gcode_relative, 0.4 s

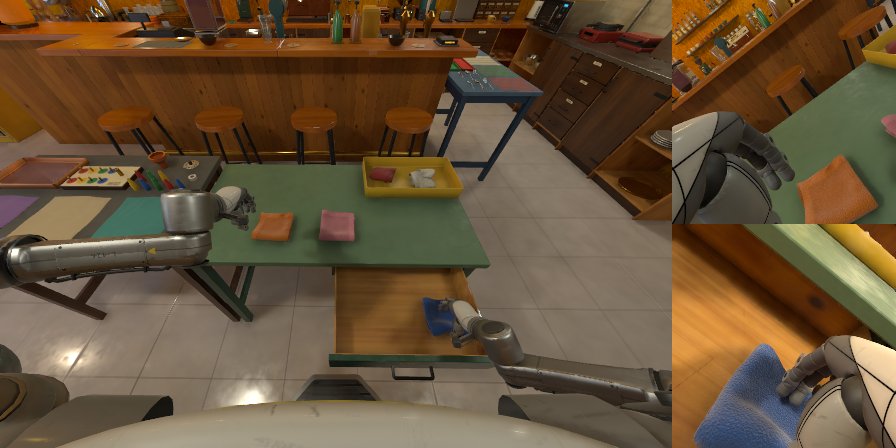R 371 -387 703, 0 0 -100, 100 -1 0, 65, tips 12 10 134, 25 91 136, 7 91 135, -12 92 131. L 560 253 1033, 18 -1 -98, -98 1 -18, 42, tips 14 -22 134, 25 -79 135, 7 -80 135, -11 -80 131. Base. Head 0 50. Camera 131 -1 1515, 64 0 -77, 0 -100 0

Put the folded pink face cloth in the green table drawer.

T1 G91 G1 X-4.7 Y0.9 Z1.6 A0.1 B3.7 C0.0 S71.8
T1 M100 (thumb) -0.4 -2.8 0.0
T1 M100 (index) 0.1 2.9 0.0
T1 M100 (middle) 0.1 2.9 0.0
T1 M100 (ring) -0.1 2.9 0.0
T2 G91 G1 X0.0 Y0.0 Z0.0 A0.0 B0.0 C0.0 S42.0
